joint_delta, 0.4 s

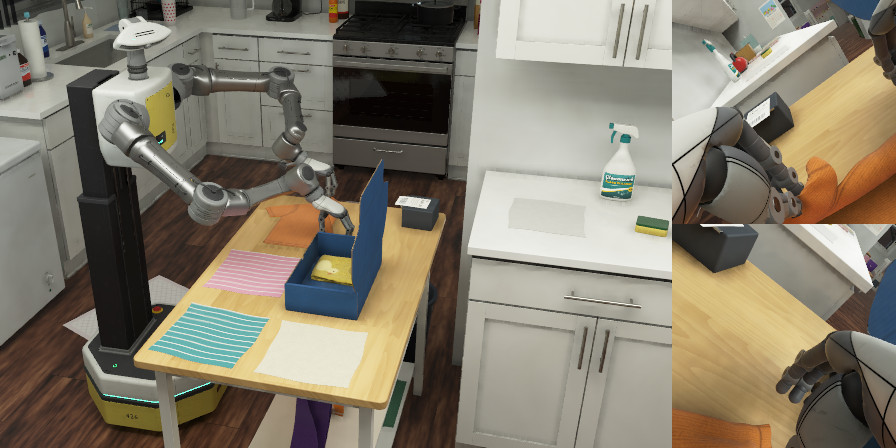R joints 54 30 -65 86 26 -72 72, 743 -81 45, 1 0 -100, 100 -4 1, 59, tips 12 13 134, 25 89 136, 7 88 136, -11 89 132. L joints 71 51 -82 106 -156 64 -90, 669 130 85, 27 -2 -96, -96 4 -27, 0, tips 17 -42 134, 26 -54 136, 6 -53 135, -11 -51 132. Torso joints 740. Base. Camera 1223 -2333 1245, -19 87 -45, 98 21 0

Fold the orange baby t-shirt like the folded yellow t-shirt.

R502497499493504500496499t500501500i500499500m500499500r500499500 L499500500505497503503500t505462480i492523488m499511494r500500500 B500500500
